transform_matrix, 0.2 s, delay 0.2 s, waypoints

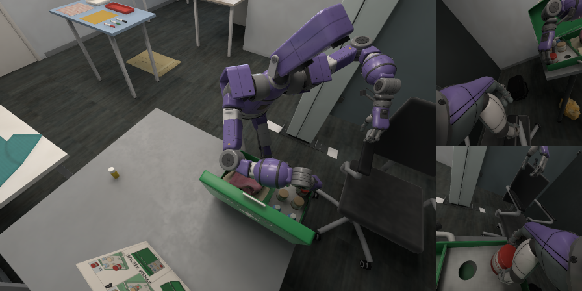R 502 26 799, 0 0 -100, -7 100 0, 44, tips 15 15 124, 23 74 125, 7 73 125, -10 43 56. L 383 362 948, 0 0 -100, -94 34 0, 48, tips 15 -15 124, 24 -78 125, 7 -78 125, -10 -40 66. Base. Camera 779 -479 1648, -59 18 -79, 28 96 1
right matrix: -0.998 -0.067 0.002 0.502 -0.067 0.998 -0.002 0.026 -0.002 -0.002 -1.000 0.799; gripper: 0.044; thumb: 0.015 0.015 0.124; index: 0.023 0.074 0.125; middle: 0.007 0.073 0.125; ring: -0.010 0.043 0.056
left matrix: -0.343 -0.939 -0.002 0.383 -0.939 0.343 -0.002 0.362 0.002 0.001 -1.000 0.948; gripper: 0.048; thumb: 0.015 -0.015 0.124; index: 0.024 -0.078 0.125; middle: 0.007 -0.078 0.125; ring: -0.010 -0.040 0.066
base: 0.000 0.000 0.000

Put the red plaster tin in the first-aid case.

right gripper: 0.045; thumb: 0.015 0.014 0.124; index: 0.023 0.076 0.125; middle: 0.007 0.074 0.125
left matrix: -0.355 -0.935 -0.002 0.383 -0.935 0.355 -0.002 0.362 0.003 0.002 -1.000 0.948; gripper: 0.052; thumb: 0.015 -0.014 0.124; index: 0.024 -0.080 0.125; middle: 0.007 -0.080 0.125
